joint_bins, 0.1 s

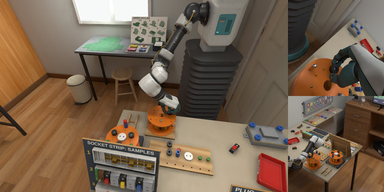R joints 26 32 91 73 -112 -76, 439 -315 112, 0 1 -100, -7 100 1, 24, tips 15 28 124, 24 67 125, 6 67 125, -10 40 66, -22 39 59. Torso joints 387. Base. Camera 978 -398 685, -76 -6 -65, -5 100 -4

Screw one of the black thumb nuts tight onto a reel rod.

128 128 128 128 128 128 19 128 132 127 128 126 128 128 126 128 128 128 126 128 128 127 128 128 128 128
